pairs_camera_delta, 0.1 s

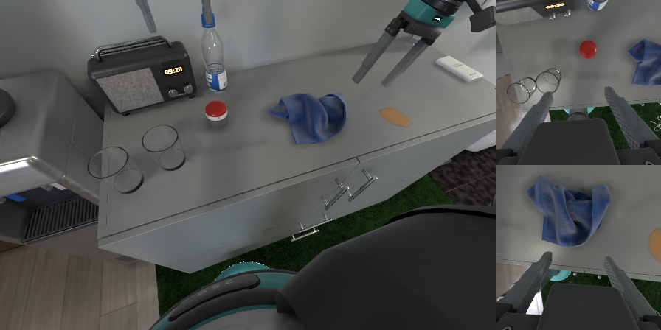R 286 -196 448, -25 55 79, 94 -4 33, 80. L -110 -237 318, 0 53 85, 94 -28 18, 80. Camera 1299, 0 -53 -84

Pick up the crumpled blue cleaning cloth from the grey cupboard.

R: position x=-12 y=-15 z=+24 rotation rx=-0.5 ry=+0.6 rz=-2.8 | L: position x=+0 y=+0 z=+0
